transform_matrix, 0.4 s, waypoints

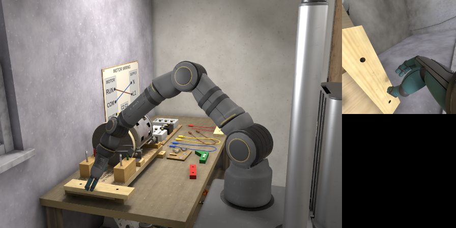R 584 -41 94, 49 -31 -82, 3 94 -34, 38, tips 13 14 105, 18 65 106, 4 65 105. Base. Camera 0 862 612, 30 -92 -26, -95 -31 -2
matrix: -0.873 0.029 0.487 0.584 -0.140 0.942 -0.306 -0.041 -0.468 -0.335 -0.818 0.094; gripper: 0.038; thumb: 0.013 0.014 0.105; index: 0.018 0.065 0.106; middle: 0.004 0.065 0.105
base: 0.000 0.000 0.000

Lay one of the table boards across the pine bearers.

matrix: -0.908 0.052 0.416 0.581 -0.224 0.778 -0.586 -0.031 -0.354 -0.626 -0.695 0.086; gripper: 0.024; thumb: 0.013 0.021 0.103; index: 0.017 0.059 0.105; middle: 0.004 0.061 0.105
